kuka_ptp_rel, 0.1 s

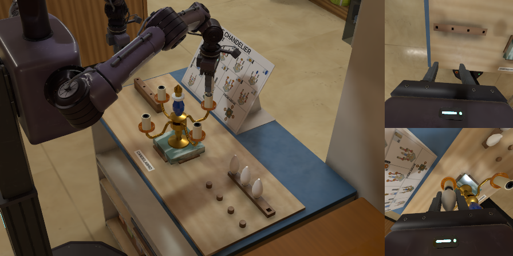R joints 114 -9 -136 58 -58 45 -157, 598 0 1043, 0 -1 -100, -69 -72 1, 33. L joints 130 69 -137 112 -76 9 -51, 420 364 1010, 0 0 -100, 1 -100 0, 52. Torso joints 792. Base. Camera -199 -1228 2022, 40 67 -62, 86 -50 1

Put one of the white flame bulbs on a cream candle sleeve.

R: PTP_REL {A1 -0.15, A2 -0.06, A3 -0.04, A4 -0.07, A5 0.08, A6 -0.08, A7 0.05}
R: GRIP(23.5)
